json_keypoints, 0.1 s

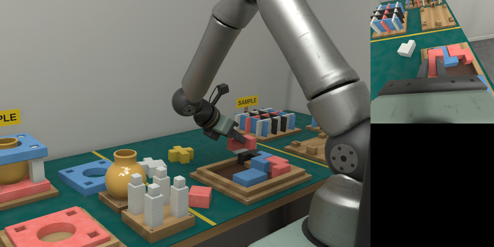R 482 -168 102, -8 -82 -57, -100 9 0, 20. Base. Camera -258 638 440, 75 -61 -27, -63 -78 2
{"arm": {"points": [491.2, -70.1, 170.1, 501.7, -170.2, 101.8, 462.1, -166.5, 101.9]}, "base": [0.0, 0.0, 0.000]}

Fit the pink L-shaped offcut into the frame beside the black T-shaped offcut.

{"arm": {"points": [481.1, -44.3, 162.1, 499.2, -143.2, 93.8, 460.6, -142.8, 93.8]}, "base": [0.0, -0.2, 0.000]}
